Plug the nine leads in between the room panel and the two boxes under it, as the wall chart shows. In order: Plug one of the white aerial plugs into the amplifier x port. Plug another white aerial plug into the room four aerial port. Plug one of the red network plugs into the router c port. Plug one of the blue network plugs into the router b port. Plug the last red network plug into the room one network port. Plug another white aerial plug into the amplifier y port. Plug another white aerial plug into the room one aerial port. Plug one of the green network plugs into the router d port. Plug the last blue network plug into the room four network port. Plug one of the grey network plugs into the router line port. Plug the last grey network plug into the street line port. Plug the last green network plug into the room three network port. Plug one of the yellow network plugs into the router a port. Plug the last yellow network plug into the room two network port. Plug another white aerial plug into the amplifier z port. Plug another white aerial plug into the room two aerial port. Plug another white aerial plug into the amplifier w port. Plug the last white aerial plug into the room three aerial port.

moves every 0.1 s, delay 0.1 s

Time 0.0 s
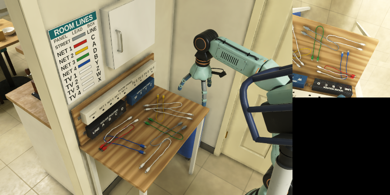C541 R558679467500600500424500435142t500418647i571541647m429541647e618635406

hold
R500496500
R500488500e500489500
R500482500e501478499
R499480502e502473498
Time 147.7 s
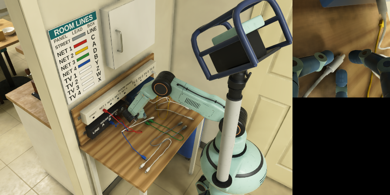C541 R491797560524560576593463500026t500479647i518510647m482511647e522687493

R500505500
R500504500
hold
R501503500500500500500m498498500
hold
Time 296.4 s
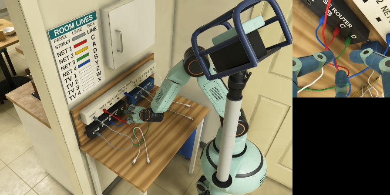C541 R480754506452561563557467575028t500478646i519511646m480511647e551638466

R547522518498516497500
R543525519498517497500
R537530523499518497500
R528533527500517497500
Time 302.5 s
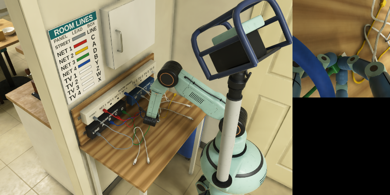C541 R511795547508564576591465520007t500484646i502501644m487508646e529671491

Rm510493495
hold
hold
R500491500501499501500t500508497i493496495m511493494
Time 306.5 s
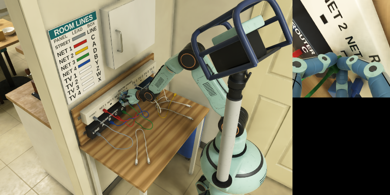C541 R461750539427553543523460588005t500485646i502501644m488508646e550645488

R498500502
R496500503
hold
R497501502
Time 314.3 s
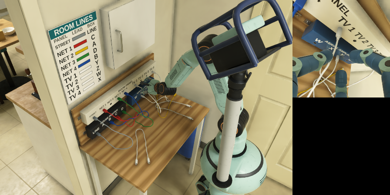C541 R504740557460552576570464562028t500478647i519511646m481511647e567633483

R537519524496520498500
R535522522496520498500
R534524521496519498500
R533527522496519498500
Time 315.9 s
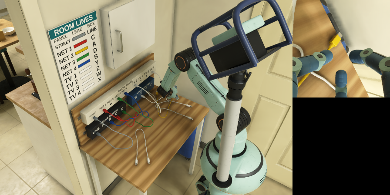C541 R550787596535564568592465486028t500478647i519511646m481511647e552669519

hold
hold
R503505511500497501500
R506510522500494501500
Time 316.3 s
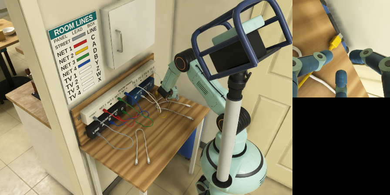C541 R550788597534564569593465487028t500478647i519511646m481511647e552670521

R508513526500493500500
R507512524501493500500
R505513516501495501500
R502513508
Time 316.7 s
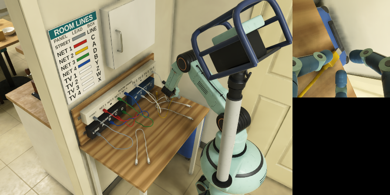C541 R554795608527564572594466496028t500478647i519511646m481511647e556677528

R501511503500499500500
R501508502
R500506501
R500504500
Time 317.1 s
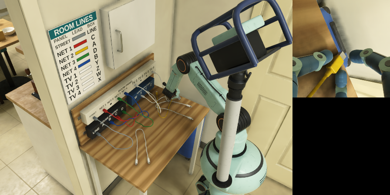C541 R554798609526564572594465497028t500478647i519511646m481511646e556680529

hold
hold
Rt500505500i496498500m503497500
hold
Rt500505500m503497500
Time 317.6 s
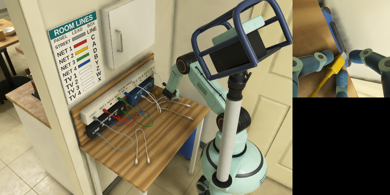C541 R554799609526564572594466497024t500480647i518510646m484511646e556680529

Rt500505500i496498500m503497500
Rt500505500i496498500m503497500
Rt500500499m499500500
Rt500499499i496498500
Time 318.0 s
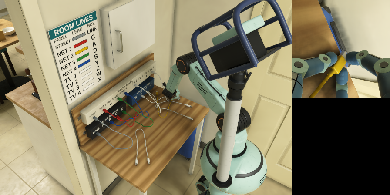C541 R554799609526564572594466497015t500485647i513507646m486509647e556680529

Ri496498500
Ri496498500m499499500
Ri496498500
Ri496497500
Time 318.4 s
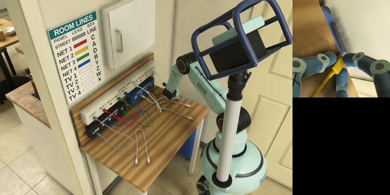C541 R554799609526564572594466497014t500483646i509506647m486510646e556680529

Ri496497500
Ri496497500
Rt500503499i497498498m503497499
Rt500506497i493496494m508495496
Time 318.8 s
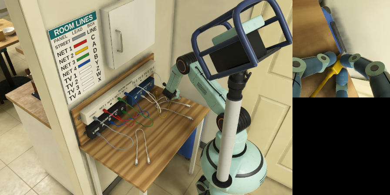C541 R554799609526564572594466497011t500483646i506503647m485509646e556680529

Rt500508497i492496494m509494496
R500499500i492496495m509494496
R500497500i493496496
R499495500500501501500
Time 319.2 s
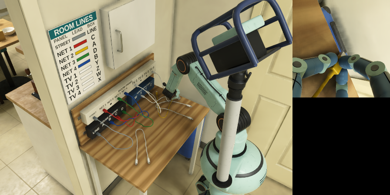C541 R554798609526564572594465497007t500485646i504502645m487508646e556680529

R499493500i495497497m508494495
R500490501
R500488501
R500490500
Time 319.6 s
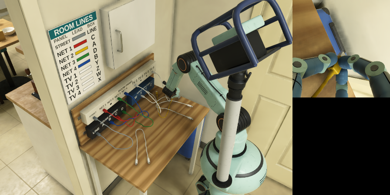C541 R554795609526564572594466496007t500485646i504502645m487508646e556678528

R500494500
hold
hold
Rt500507497i496498498
hold
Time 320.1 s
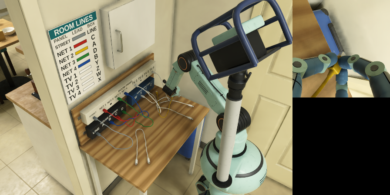C541 R554793609526564572594466496007t500485646i504502645m487508646e557675528

R502498498502500499500
R505494495504500498500
R508489491505500498500
R511484488507500497500
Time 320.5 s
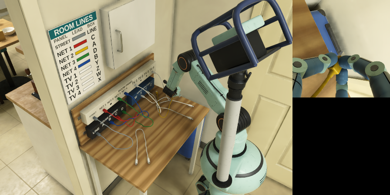C541 R555791608527561574593465495007t500485646i504502645m487509646e557675527

R513478486509500496500
R515475485510500496500t500508496m509493494
R514471485509500497500t500509496i494497497m510492494
R513470487507500497500t500510495i493496496m511491493
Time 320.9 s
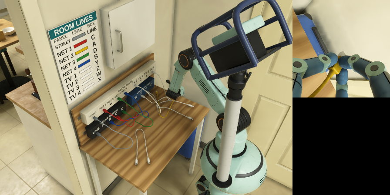C541 R561781602529550582592461490007t500485646i504502645m488508646e557669524

R512468489505500498500m512491493
R511466490504499498500t500510495
R511465491504499498500t500509496i495497497m511491494
R510464492503498498500t500508496i496498498m509492494
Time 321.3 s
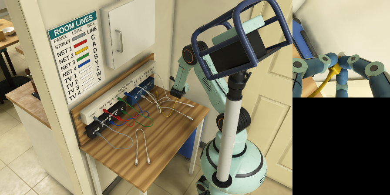C541 R566766597529542586591460489006t500486646i504502645m488508646e561658518

R509464492503497499500t500507497i497498499m508493495
R508464493503497499500i497498498
R507463494502497499500
R505463495502497499500
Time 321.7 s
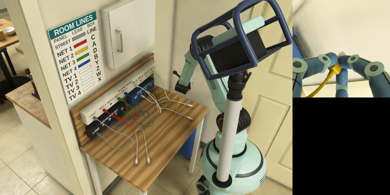C541 R570748593525538589591459492007t500485646i504502645m487508646e570644506

R504463495503497499500
R503464494503497499500
R502463494503496499500
R501463495502496499500
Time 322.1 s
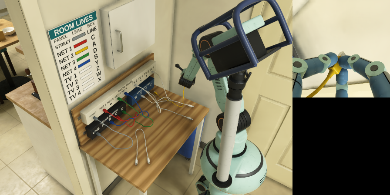C541 R571733591522535591590458494007t500485646i504502645m487508646e575636498

R501462495502496500500
R501462494503495500500
R500463493503495499500
R500462494502495499500
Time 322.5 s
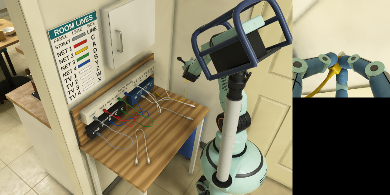C541 R571715588514530594590457500007t500485646i504502645m487508646e586627481

R500467495502495500500
R500474496502496500500
R499484498501497500500
Rt500508496m508492494
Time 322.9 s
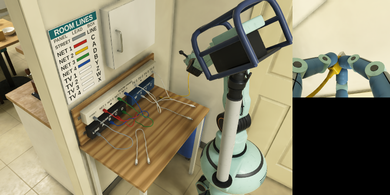C541 R571704587509528595590457504007t500485646i504502645m487508646e591624472

hold
R500500500
hold
hold
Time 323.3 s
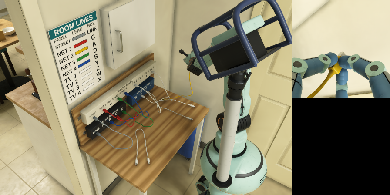C541 R571703587508528596590457505007t500485646i504502645m487508645e592624471

hold
hold
hold
hold
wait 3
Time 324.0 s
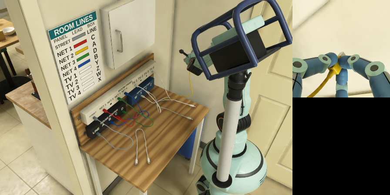C541 R571703587508528596590457505007t500485646i504502645m487508645e592624471

hold
hold
hold
hold
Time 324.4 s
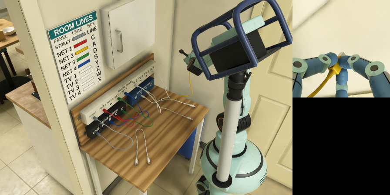C541 R571703587508528596590457505007t500485646i504502645m487508645e592624471

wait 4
R499495498500499500500
R498488497500497500500
R498482495501495500500
R498477493501494500500
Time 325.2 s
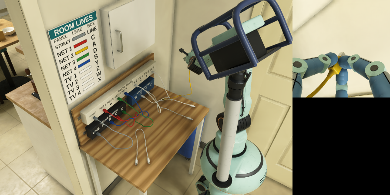C541 R570699586506528596590457507007t500485646i504502645m487508645e593623468

R496473491501493500500
R494470490501492500500
R493471489501492500500
R493472488501492500500
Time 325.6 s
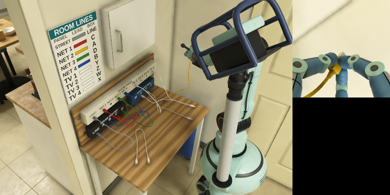C541 R568687582495526596589457516007t500485646i504502645m487508645e599622457

R493474488501491500500
R491474488501491500500
R491476487501492501500
R490477486501491501500
